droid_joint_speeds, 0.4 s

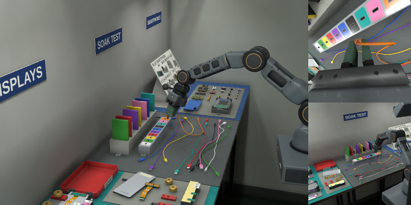R joints 15 47 70 18 46 2, 675 -124 107, 35 13 -93, -42 -86 -28, 13. Torso joints 503. Base. Camera 374 1641 802, 20 -92 -34, -98 -21 0

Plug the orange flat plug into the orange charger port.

[0.18, 0.15, -0.09, -0.12, -0.47, -1.03, 1.00, 0.000, 0.000, 0.000, 0.000]
